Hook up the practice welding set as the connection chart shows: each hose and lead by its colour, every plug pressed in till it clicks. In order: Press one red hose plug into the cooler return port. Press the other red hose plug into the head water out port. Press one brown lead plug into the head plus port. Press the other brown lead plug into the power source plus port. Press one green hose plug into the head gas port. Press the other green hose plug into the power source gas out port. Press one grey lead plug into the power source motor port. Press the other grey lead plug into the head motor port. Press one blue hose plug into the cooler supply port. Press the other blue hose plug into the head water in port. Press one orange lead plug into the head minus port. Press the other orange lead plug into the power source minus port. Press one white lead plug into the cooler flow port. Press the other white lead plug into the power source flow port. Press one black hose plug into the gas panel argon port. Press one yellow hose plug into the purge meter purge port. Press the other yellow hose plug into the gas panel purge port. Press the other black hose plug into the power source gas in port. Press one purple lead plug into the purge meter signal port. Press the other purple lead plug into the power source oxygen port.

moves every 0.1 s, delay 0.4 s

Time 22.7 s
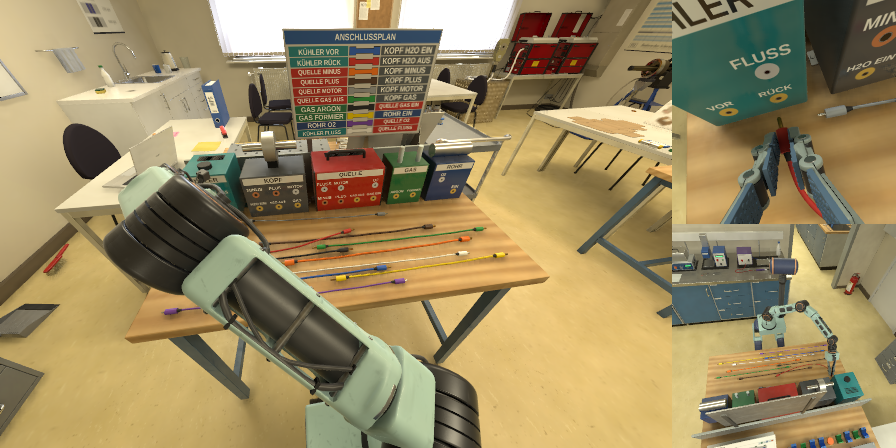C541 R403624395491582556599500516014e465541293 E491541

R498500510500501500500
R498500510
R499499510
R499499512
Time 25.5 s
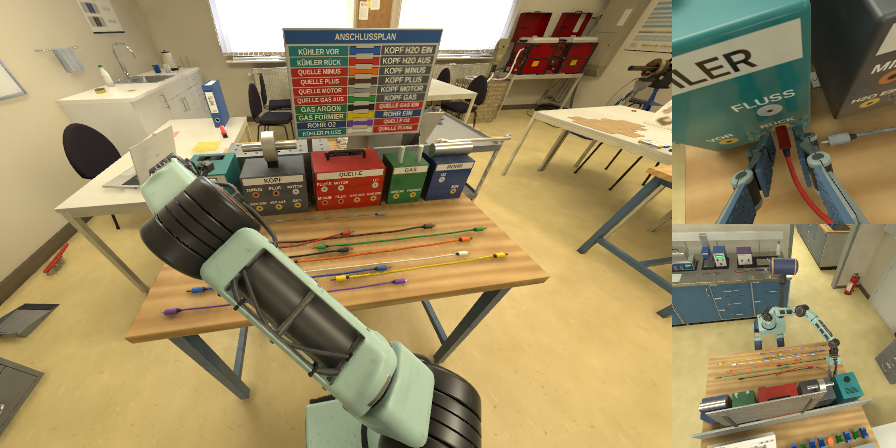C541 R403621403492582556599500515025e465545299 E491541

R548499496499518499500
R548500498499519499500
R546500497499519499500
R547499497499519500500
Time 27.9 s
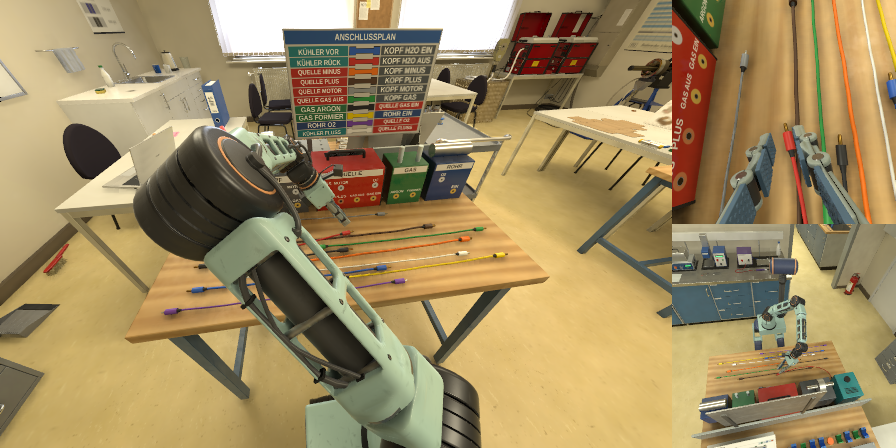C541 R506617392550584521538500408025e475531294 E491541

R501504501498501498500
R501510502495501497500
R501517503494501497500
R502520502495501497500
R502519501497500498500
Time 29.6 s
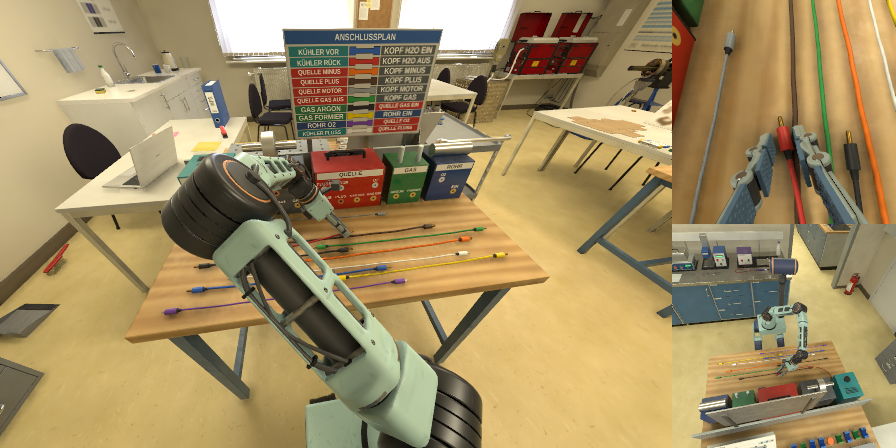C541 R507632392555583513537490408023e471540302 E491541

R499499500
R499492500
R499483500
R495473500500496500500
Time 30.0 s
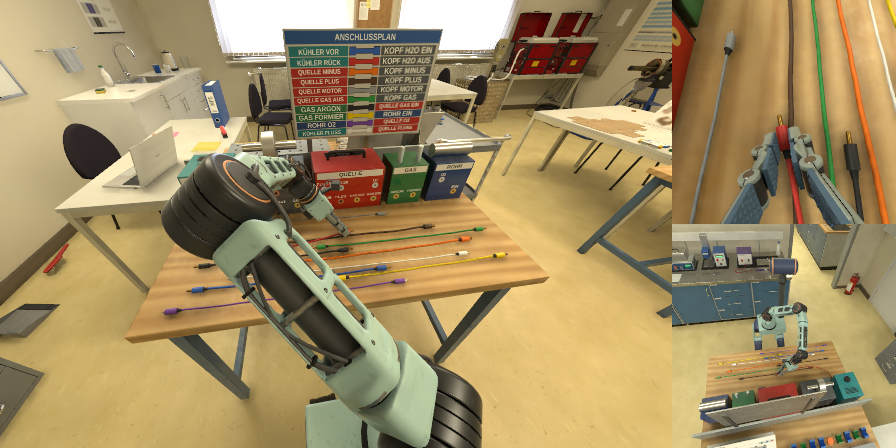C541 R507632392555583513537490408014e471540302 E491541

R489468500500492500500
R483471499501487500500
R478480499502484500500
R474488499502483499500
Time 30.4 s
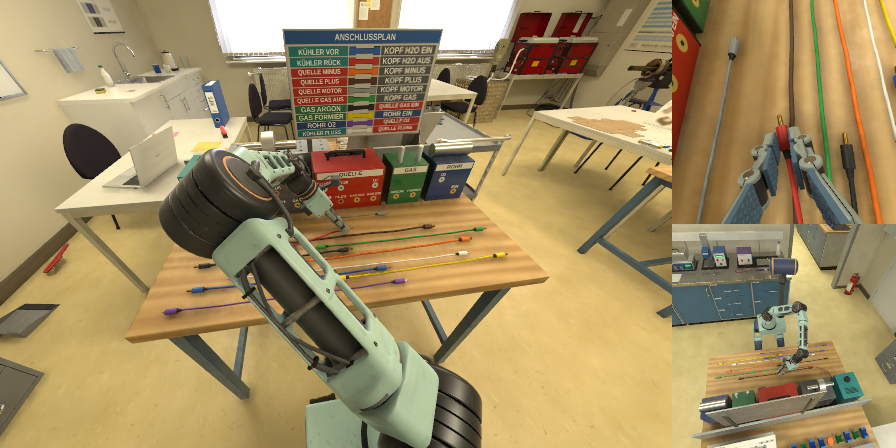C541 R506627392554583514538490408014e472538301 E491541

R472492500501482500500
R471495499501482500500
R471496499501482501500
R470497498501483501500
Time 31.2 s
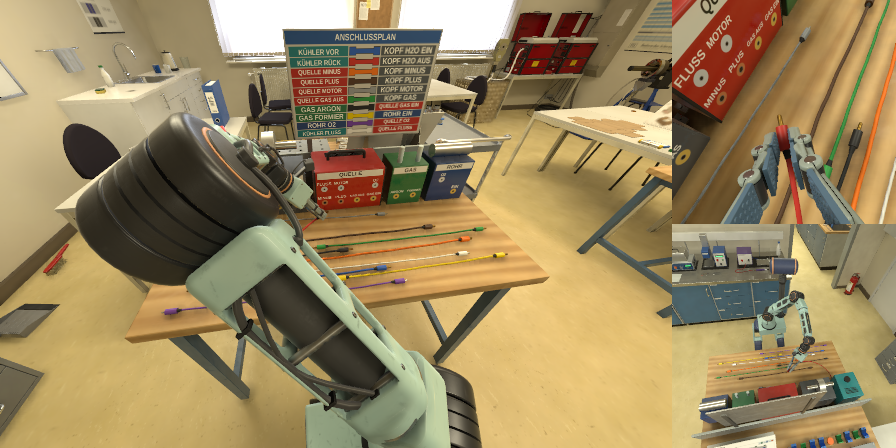C541 R486613392541582540576493435014e477526285 E491541

R471501498501483501500
R470501498501482502500
R471500499501482502500
R471503500501483502500
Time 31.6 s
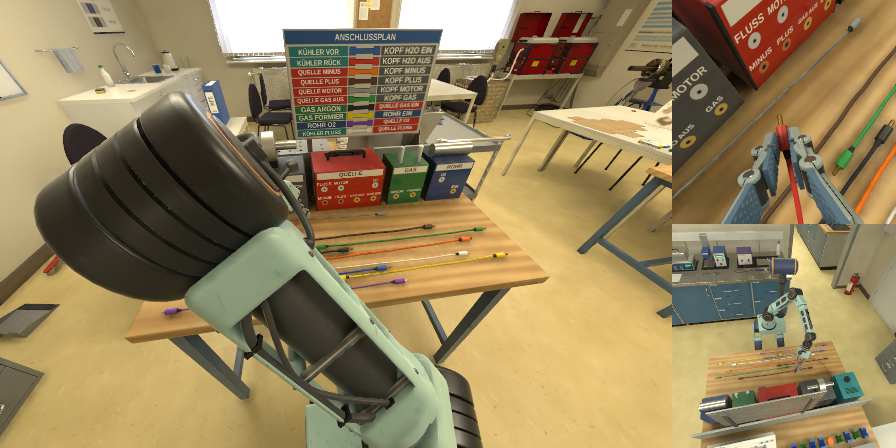C541 R474613391530582549589495455014e480522280 E491541

R471506501501482502500
R476511505501482501500
R481516509500483501500
R487520517500485502500
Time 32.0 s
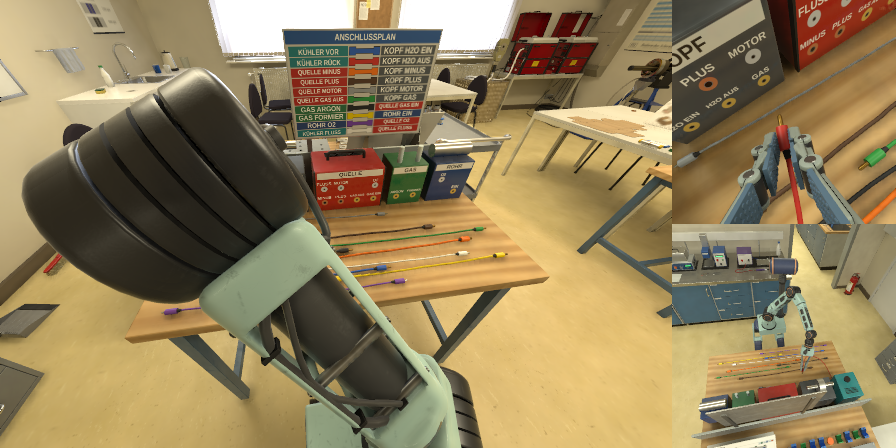C541 R459614390512581557598497483014e484519278 E491541

R493520523501489502500
R497513522500494501500
R498505517
R499500510
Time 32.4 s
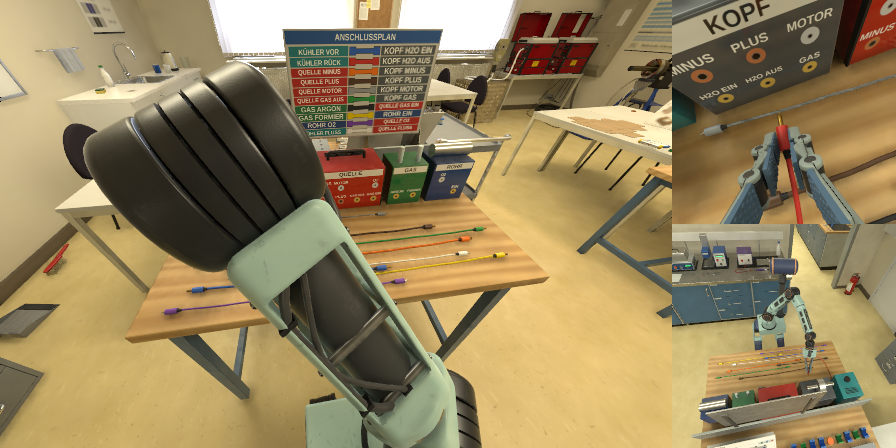C541 R450620393496581558600499508014e486518282 E491541

hold
hold
hold
R502500503499499500500
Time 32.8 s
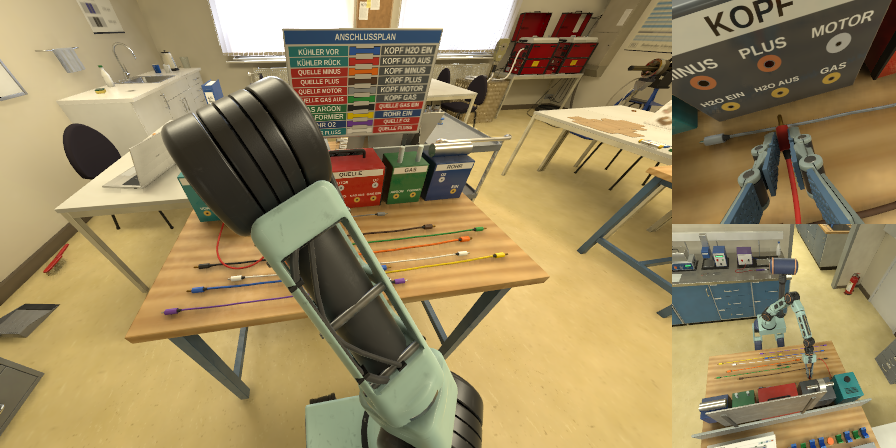C541 R448624401491581558599500516014e487521292 E491541

R504500507
R504500509498499500500
R502500509498498500500
R501500510
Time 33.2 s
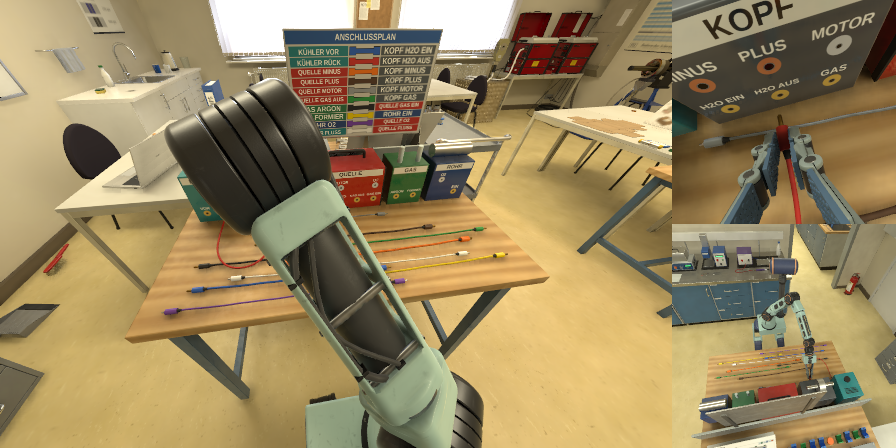C541 R448625401491581558599500516014e487521293 E491541

R499500510
R498500510
R499500510
R499500510
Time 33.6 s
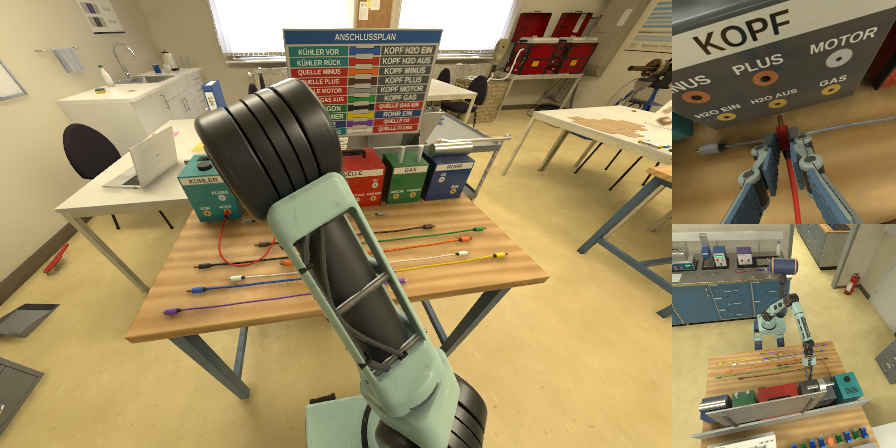C541 R449625405490582556598500518014e490522297 E491541

R498500510
R498499511
R498499514
R498499514
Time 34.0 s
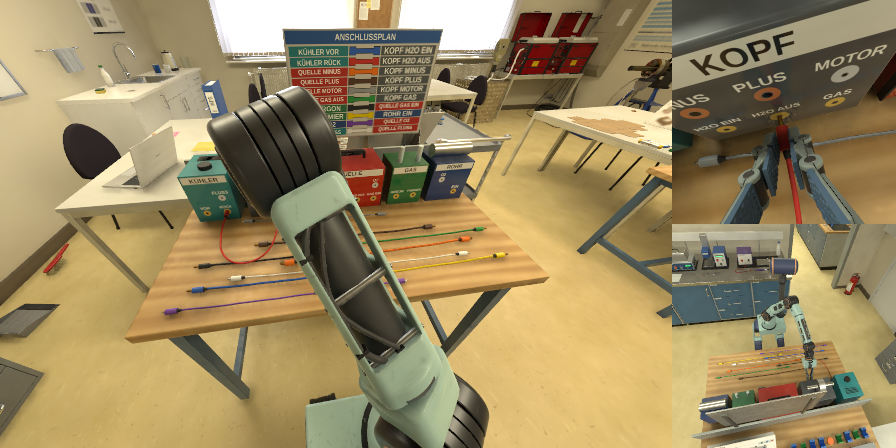C541 R449625410490583555598500518014e489524301 E491541

R498499516
R498499514
hold
R498498509
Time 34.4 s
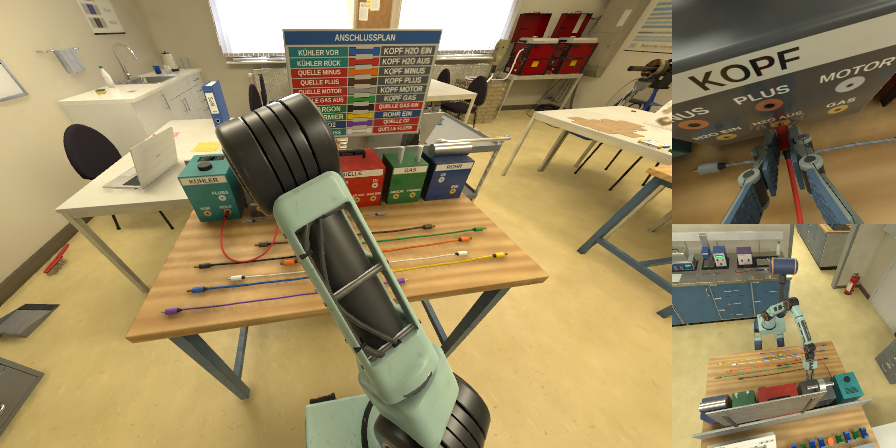C541 R448625413490584554598500518014e489526304 E491541

R499498506
R499499503
R500499499
R500498499502500500500
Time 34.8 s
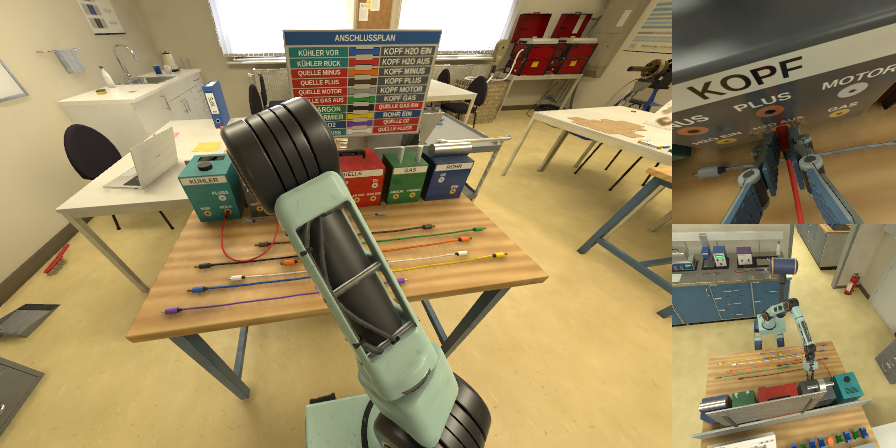C541 R448625414490584553598500518014e489527306 E491541

hold
hold
R500499499500500500514
hold
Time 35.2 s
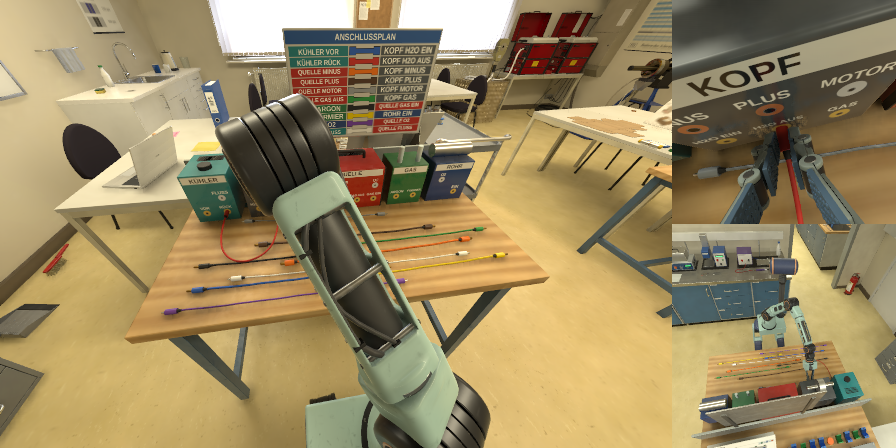C541 R448625413490583555598500518014e489526304 E491541

hold
R500500500
R500499499
R501493495
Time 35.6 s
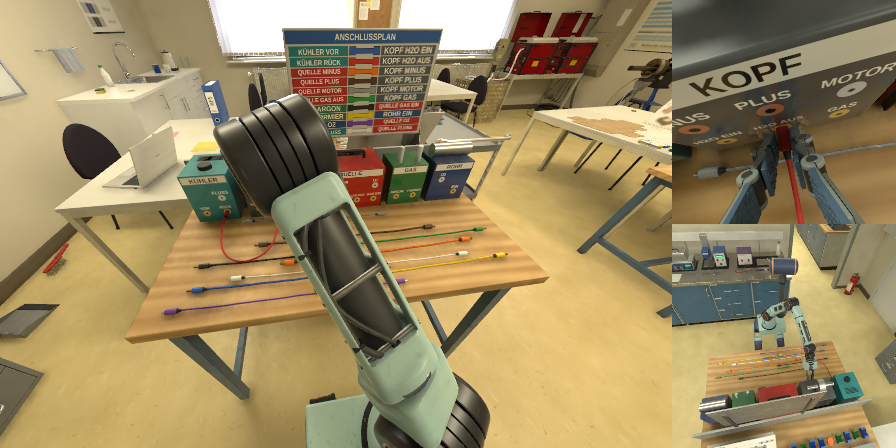C541 R448625413490583555598500518021e489526304 E491541

R502486489500499500500
R501482484500494500500
R501482483500489500500
R501486485500485500500
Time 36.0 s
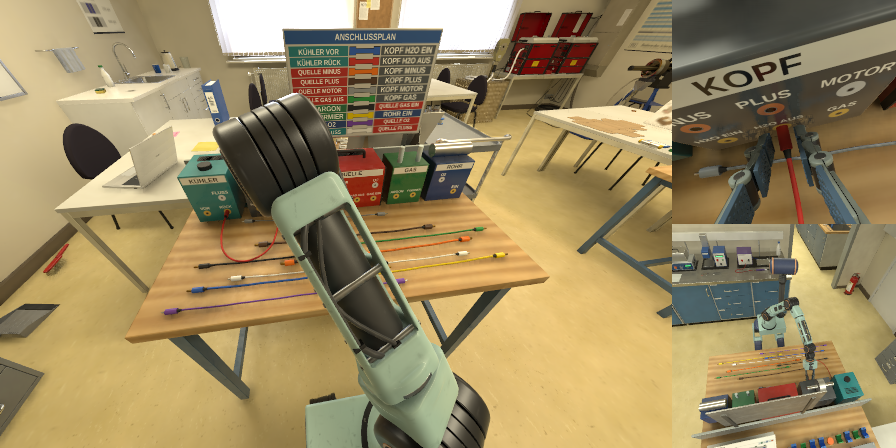C541 R448624412490583555598500518028e489526303 E491541

R499491487500483500500
R498493489500482500500
R498493488500481500500
R498493488500481500500
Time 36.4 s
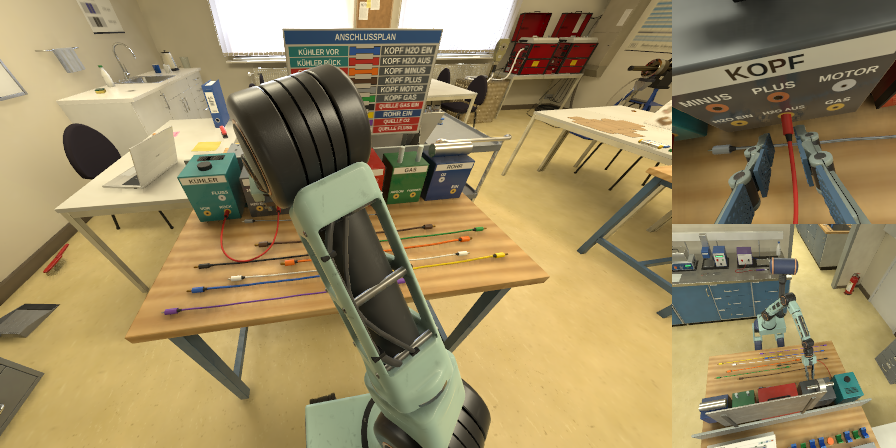C541 R449618407485583554597500526028e495520299 E491541

R498495488500481500500
R497495488500481500500
R498496487500481500500
R497497486500480500500
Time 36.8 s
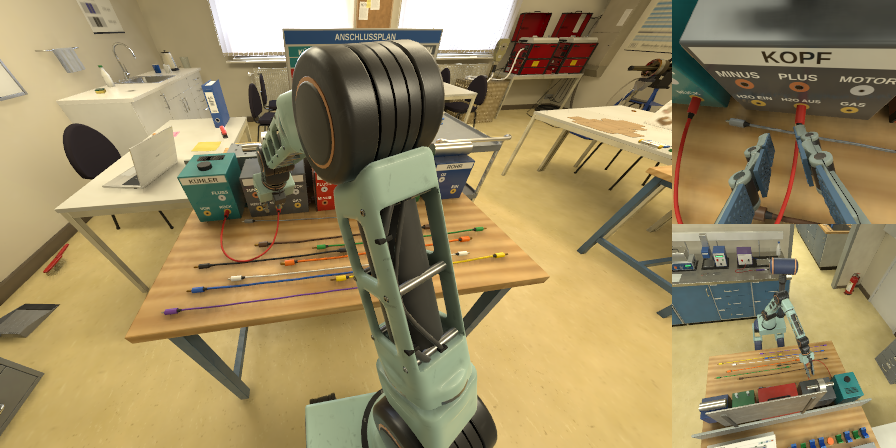C541 R448614401470582548584500554028e508515299 E491541

R497498486500480500500
R497499487499481500500
R496500486499481500500
R496501486499481500500
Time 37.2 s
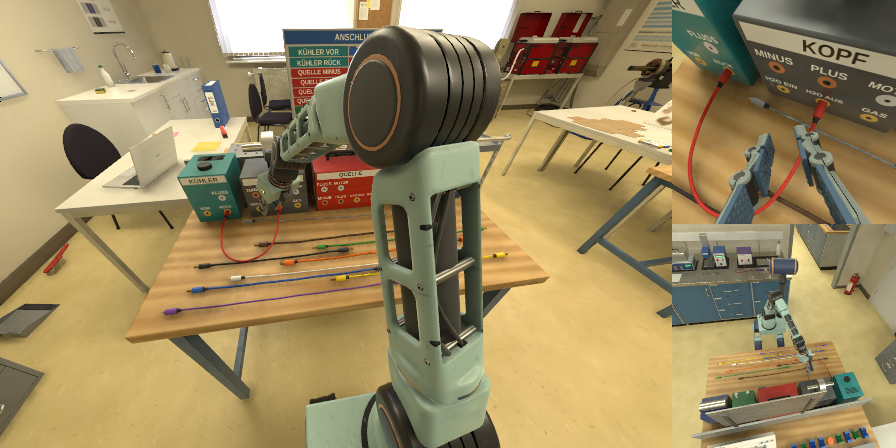C541 R447612396459582539569499573028e518513302 E491541

R497501486500481500500
R497502487500481500500
R497503487500481500500
R497505488500481500500
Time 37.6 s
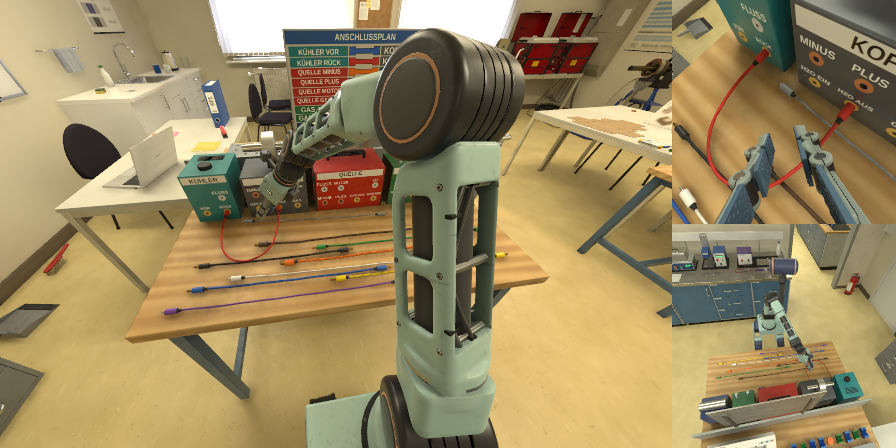C541 R446611389449582524542500591028e525514305 E491541

R497507488499481500500
R498509490499483500500
R499510492500485500500
R499512495500489500500e499509512
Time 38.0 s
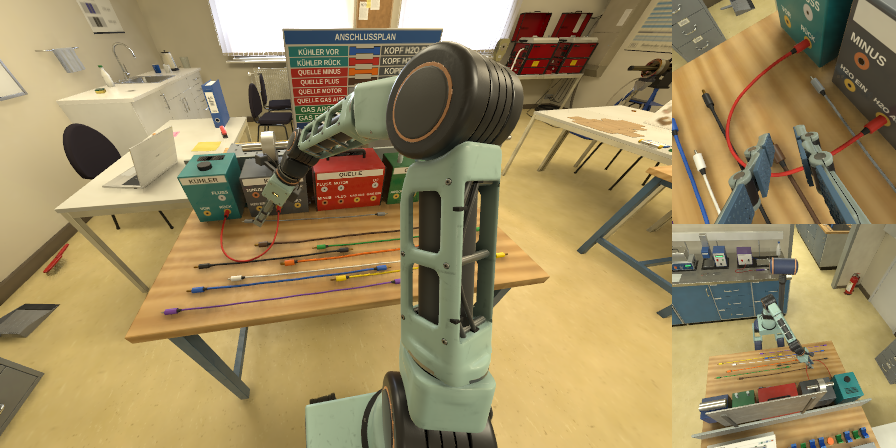C541 R444612383444582509515499599028e530517310 E491541

R499513497500494500500
R499509499
R500503499500499500500
R500500500
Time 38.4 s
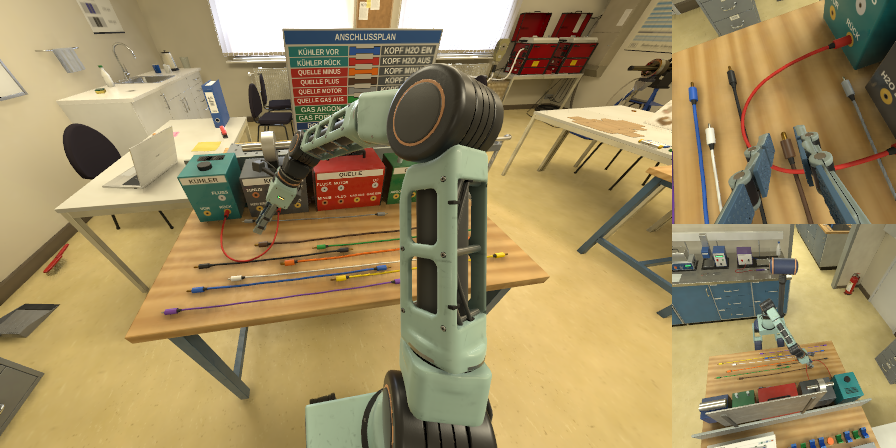C541 R444616379444582494490500599028e532521317 E491541

hold
R500501500
R500507500500500501500
R500515500
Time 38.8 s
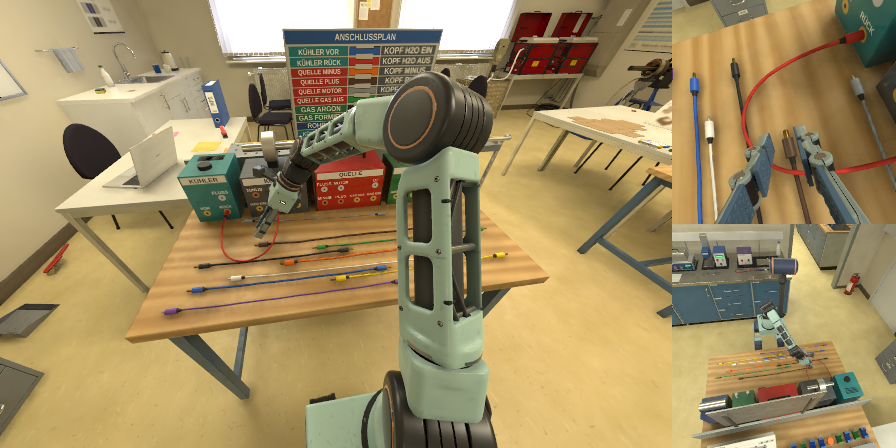C541 R443619378444582492486500599028e531523320 E491541

R500522501499500501500
R500524500
R500520500
R500515500
R500511500
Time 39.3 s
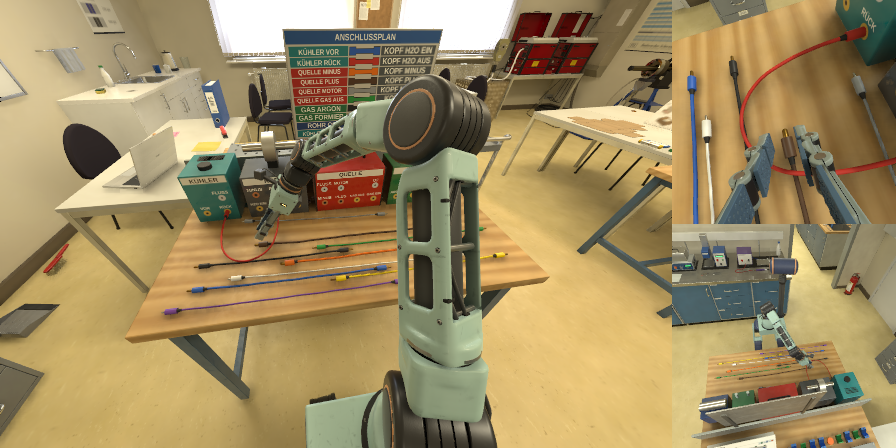C541 R443622379443582492486500599028e531525321 E491541

R500509500
R500504500
hold
hold
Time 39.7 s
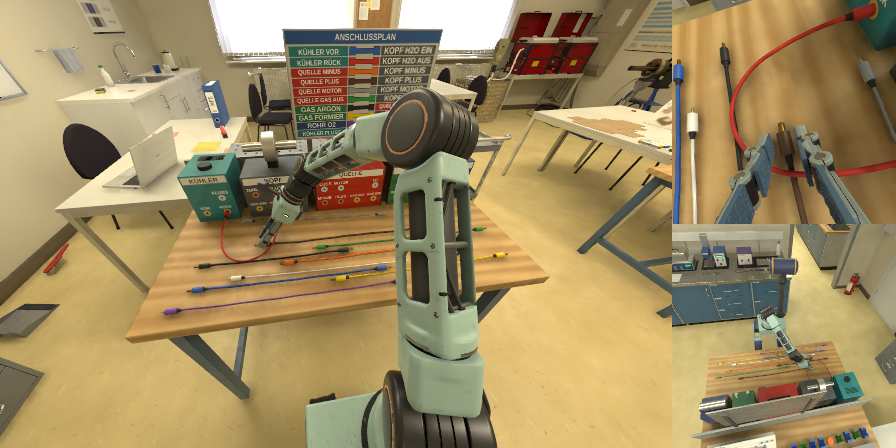C541 R443630378443581491486500599028e532528325 E491541

R501500500
R502500500
R503500500
hold
R501500500
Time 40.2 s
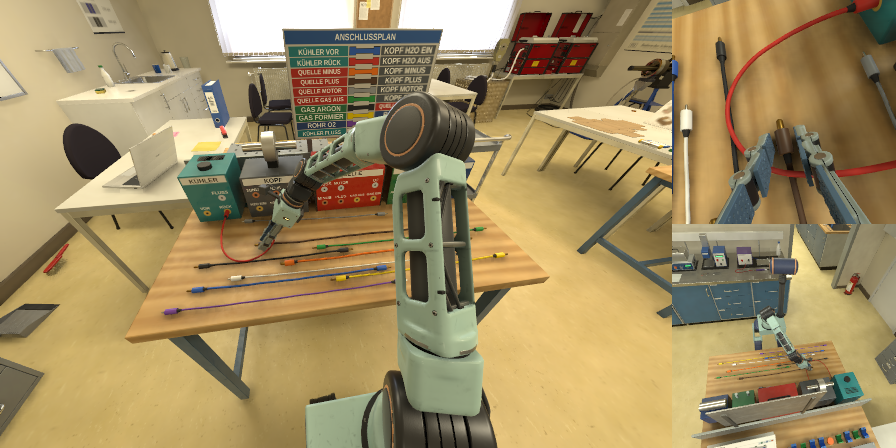C541 R443633378443582491486500599028e532529326 E491541

hold
hold
R500500500500500500472
hold
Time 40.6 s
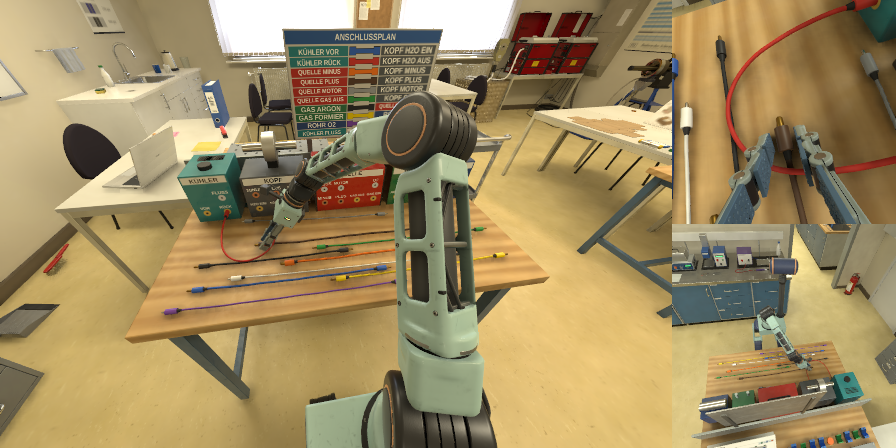C541 R444633378443582492486500599028e532529326 E491541

hold
hold
hold
hold
R500496500
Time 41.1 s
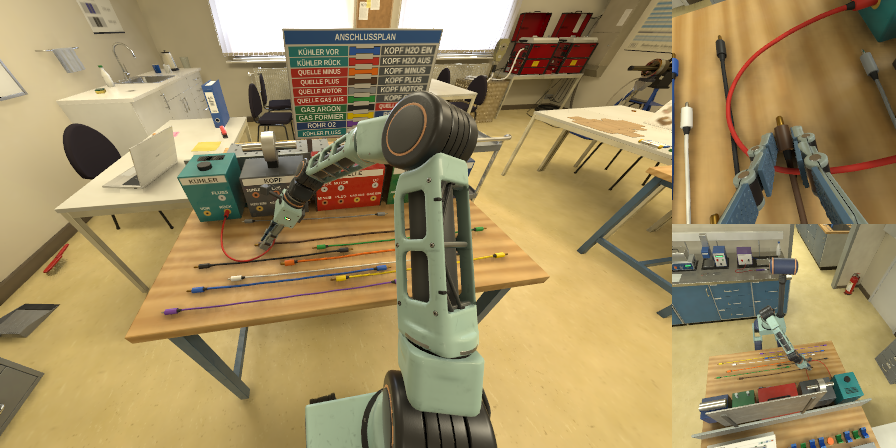C541 R444633378443582491486500599021e532529326 E491541

R500488501
R500481501500503500500
R501479501500508500500
R501481502500513500500
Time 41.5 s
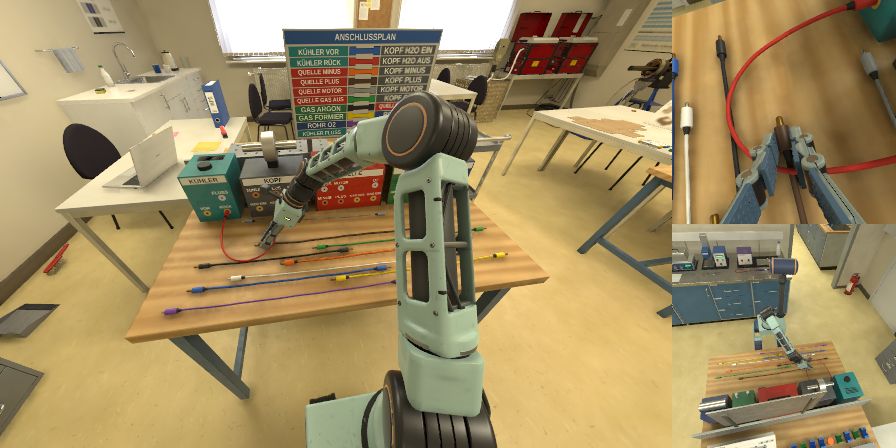C541 R444633378443582491486501599017e532529326 E491541

R501485503500516500500
R501488503500517500500
R502489503500517500500
R502489504500518500500
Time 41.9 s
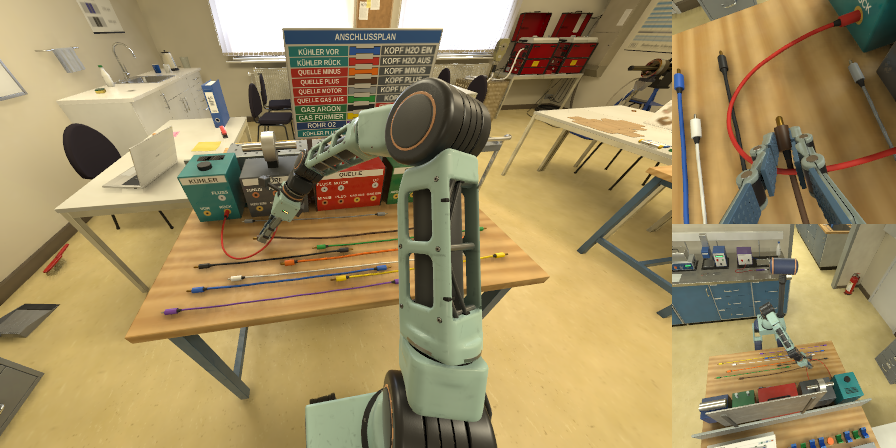C541 R445626379442582495492500600017e532525322 E491541

R502489504500518500500
R502489505500518500500
R502490505500517500500
R503491505500518499500
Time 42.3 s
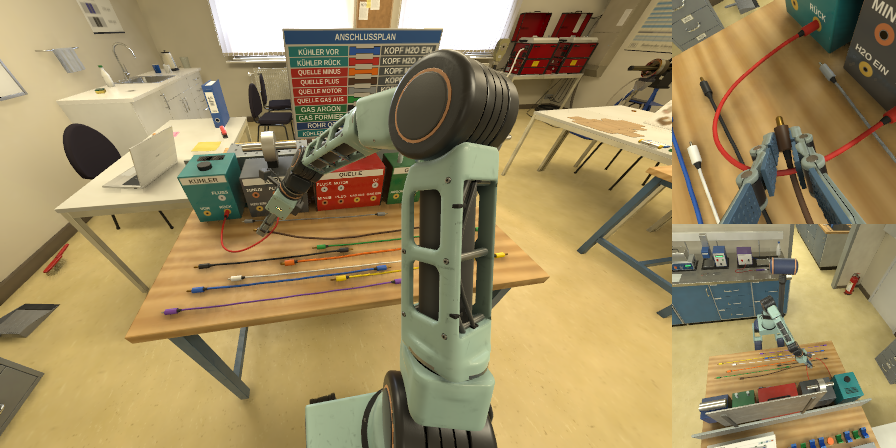C541 R445620381443581511520500598017e531518313 E491541

R504490506500518499500
R503490507500518500500
R504491508500518500500
R504492508500518500500
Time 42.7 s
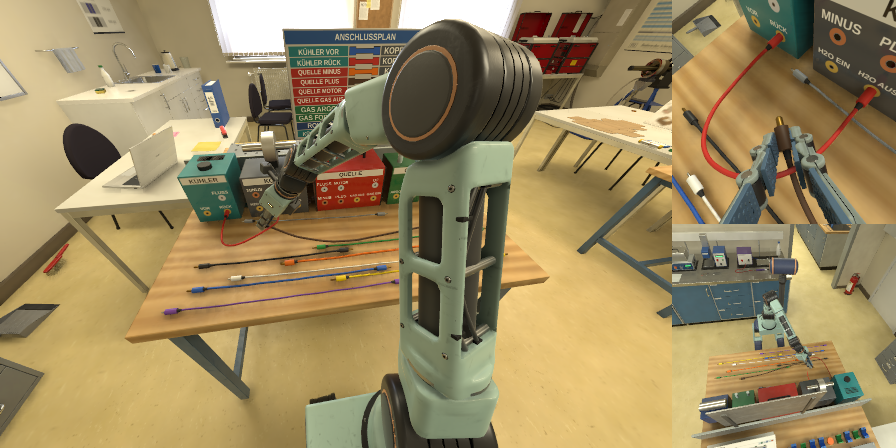C541 R446615383448582526545501589017e527513304 E491541

R504491508500518500500
R503492509500518500500
R503493509500518500500
R503495510500519500500
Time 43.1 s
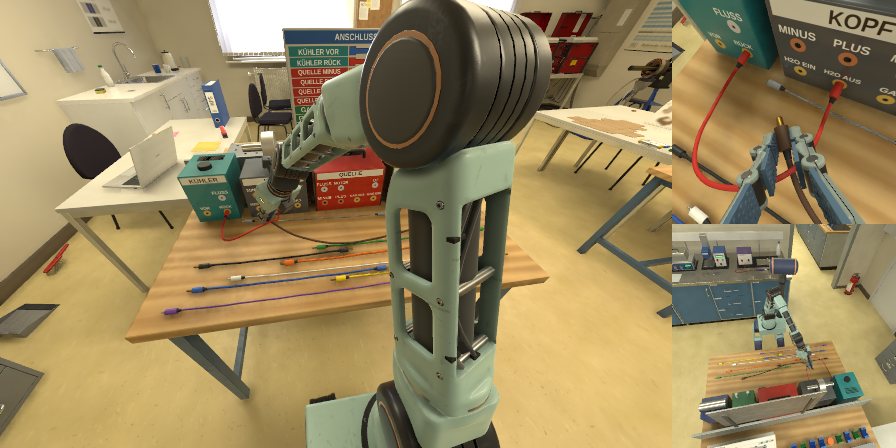C541 R448612386457582538567500574017e521510296 E491541

R502497511500519500500
R501501511500518500500
R500504511500518500500
R499505512500517500500
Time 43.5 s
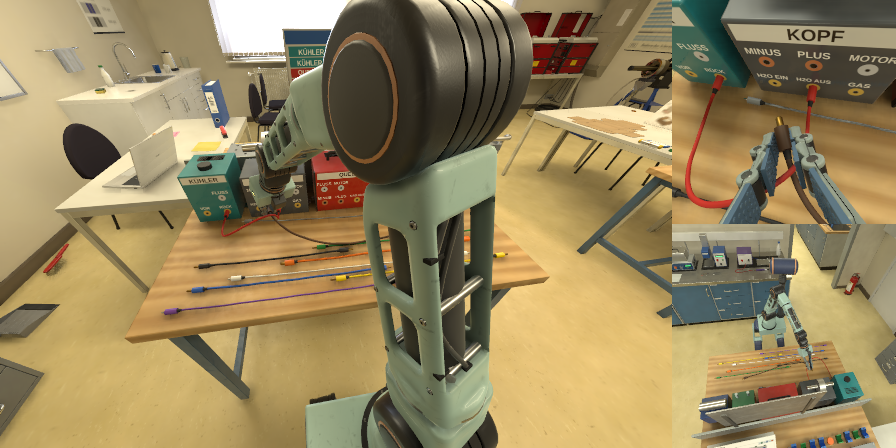C541 R449608390469582548584501554017e515510291 E491541

R498504515500516500500
R498503517500511500500
R498502517500505500500
R499501513
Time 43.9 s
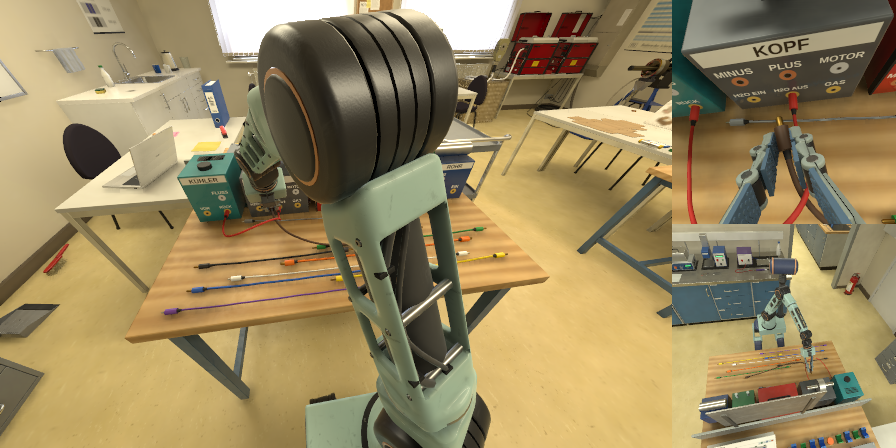C541 R449609395483582555596500529017e505512289 E491541

R499500507501500500500
hold
hold
hold
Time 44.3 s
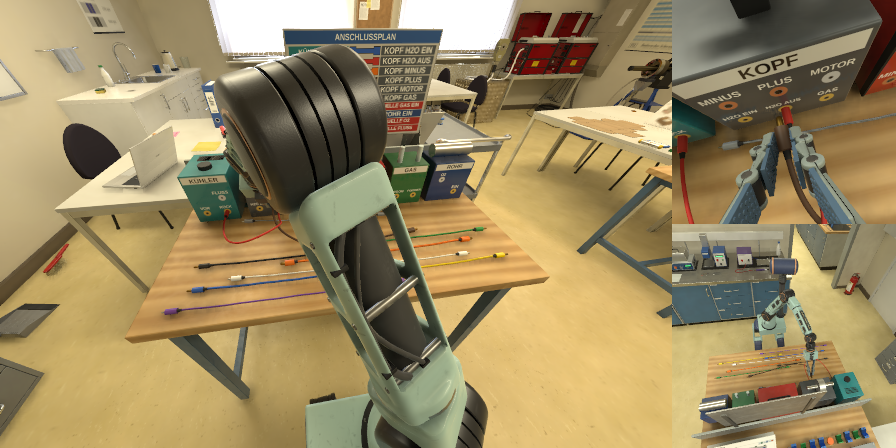C541 R448610402491582556599500516017e497516293 E491541

R502499502
R504499505
R504500508499501500500
R502500509
R500500509
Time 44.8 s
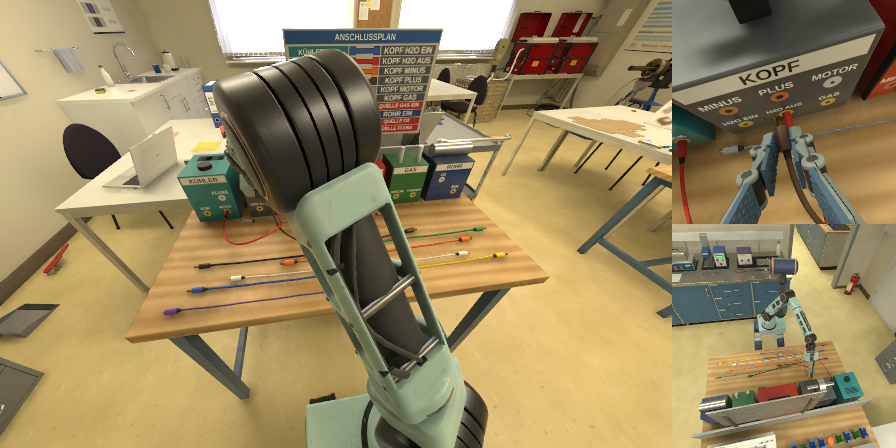C541 R448610403491582557599500516017e496517293 E491541

R500500509
R499500510
R498500510
R499500509
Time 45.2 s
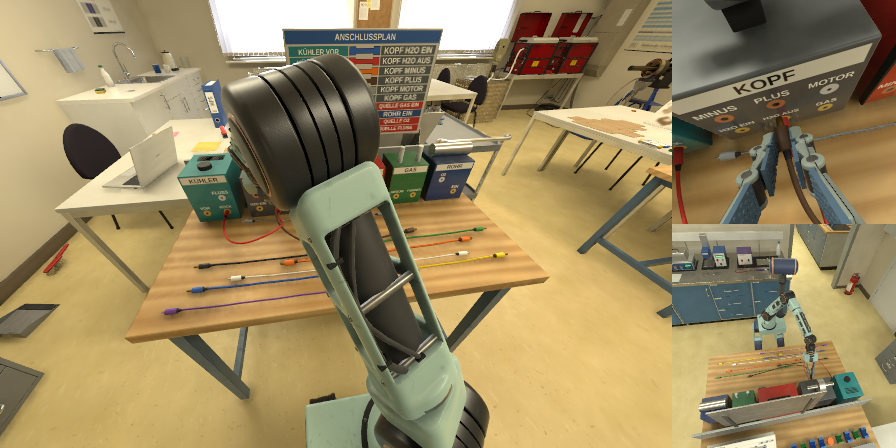C541 R449610405491582556599500515017e496518296 E491541

R499500509
R499499511
R499499513
R499499514
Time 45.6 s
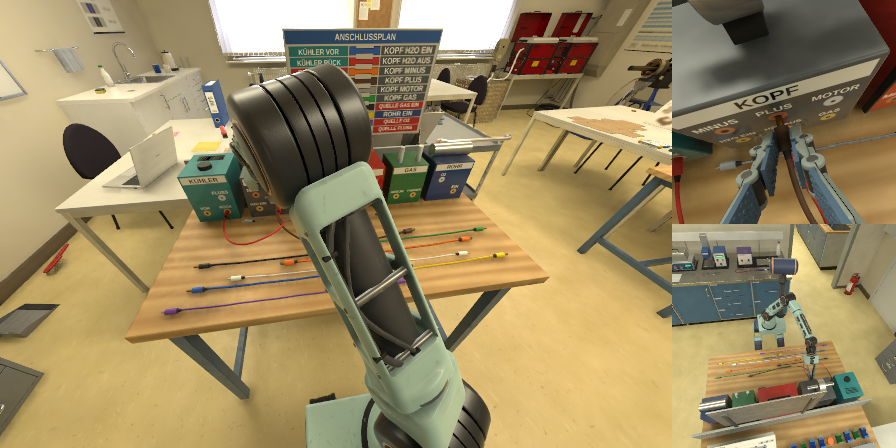C541 R449610410492582556599500515017e495520299 E491541

R499499516
R499499512
R499499512503500501500
R499499510
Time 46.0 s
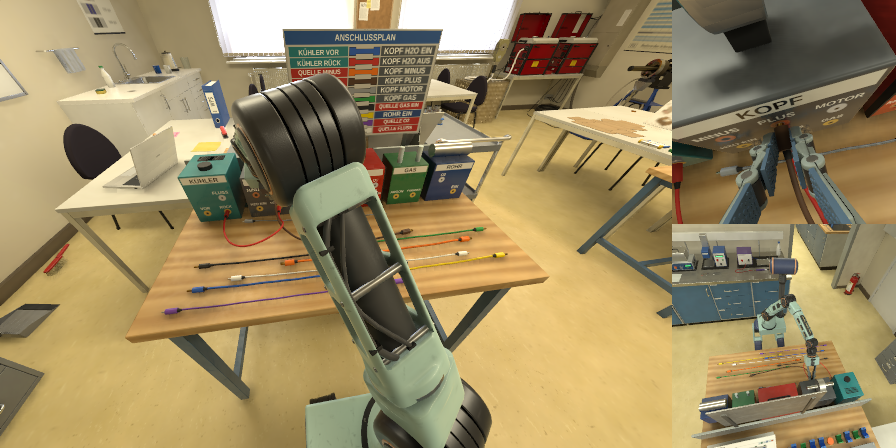C541 R448610412492583555599500515017e494521302 E491541

R500499507
R501499503
R501499500
R501499500
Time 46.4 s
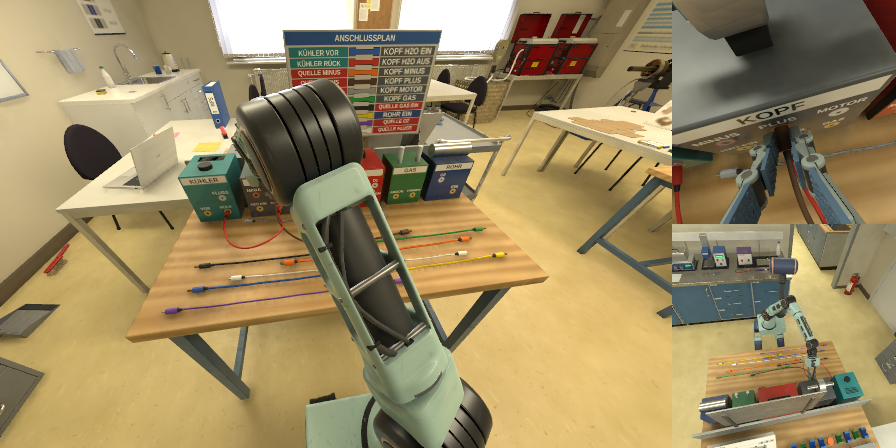C541 R448610414492584554599500515017e494522304 E491541

R501499500
hold
hold
R501499500501500500511
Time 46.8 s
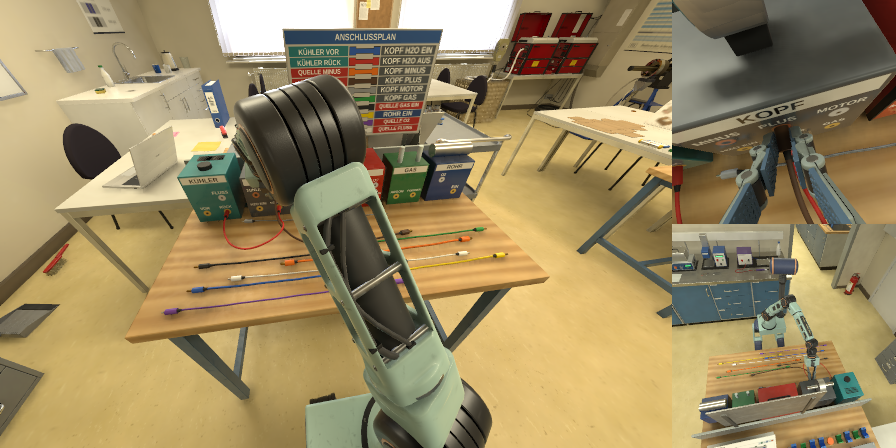C541 R448610413491583556599500516017e495521302 E491541

hold
hold
hold
R500497497
R502490493
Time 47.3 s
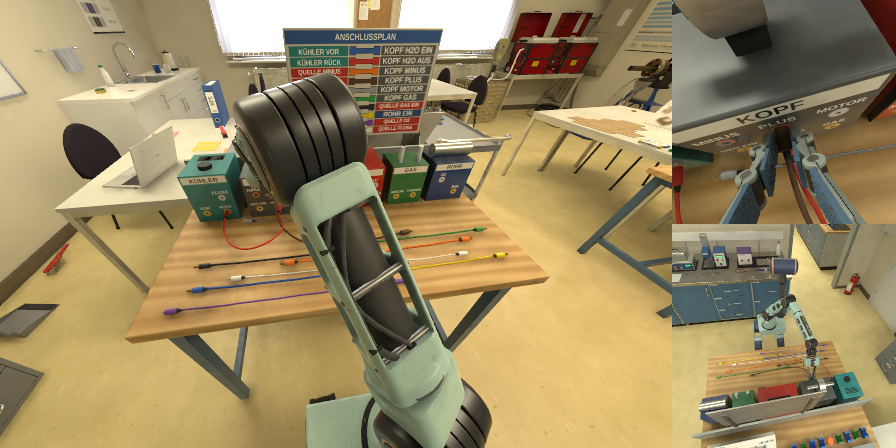C541 R448610413491582557599500516022e495521301 E491541

R506481486500501500500e505490484
R512475480499502500500
R522477479499506500500
R536487485500512500500
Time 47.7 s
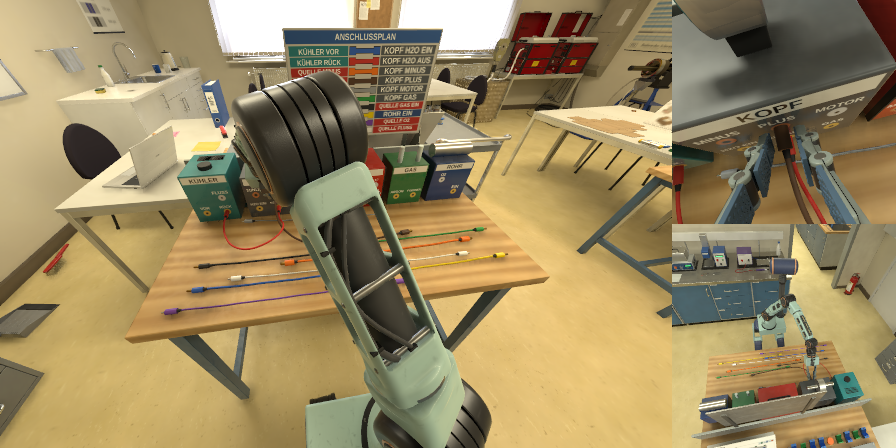C541 R448609412491582557599500516028e495521301 E491541

R544498490500516500500
R546502494499518500500
R546503495499518499500
R546504495499518499500
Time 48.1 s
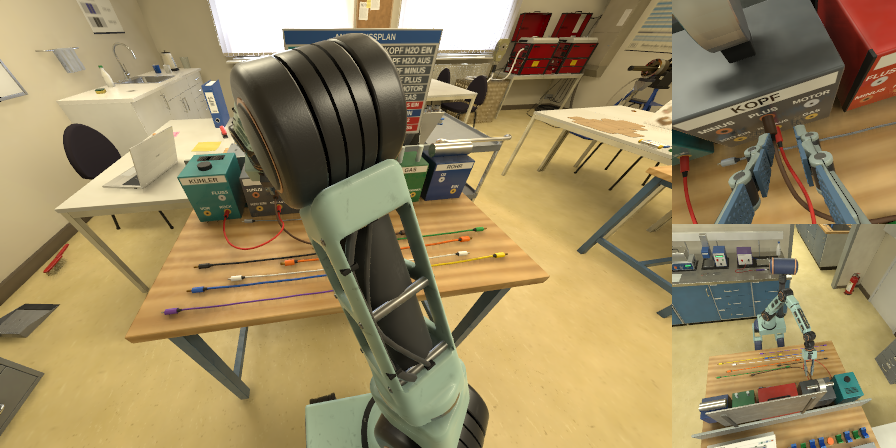C541 R456600405494582557600500509028e499515292 E491541

R545503495500518500500
R546503495500518500500
R546503495499518499500
R545503495499518499500
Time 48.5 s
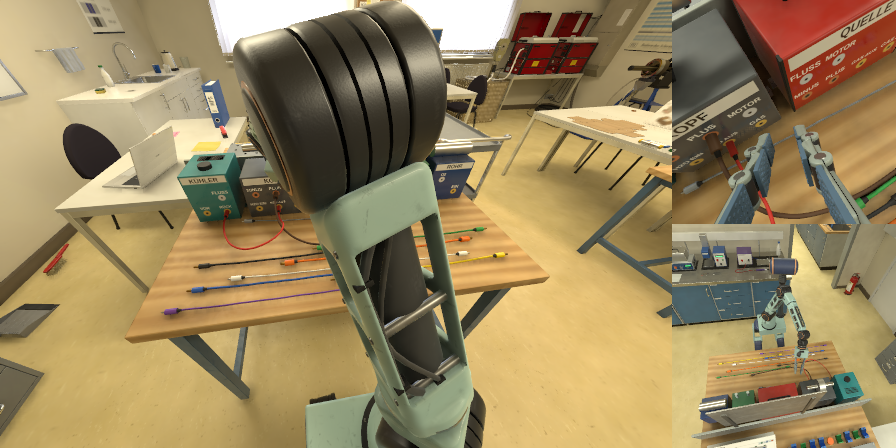C541 R476600402509582556599500483028e503512287 E491541

R545503495500518499500
R545503495500518500500
R545503495500518500500
R545503495499518500500
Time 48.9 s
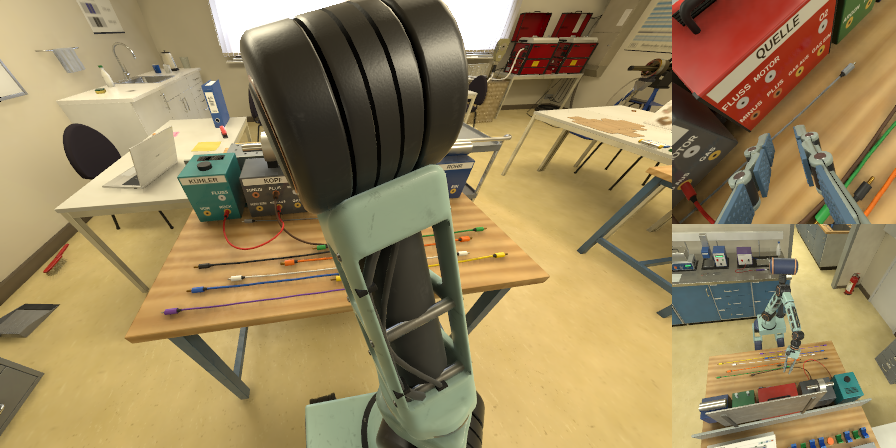C541 R494601400522582552592501461028e504511286 E491541

R545503495499518499500
R545503495500518499500
R545504495500518500500
R545506494500517500500
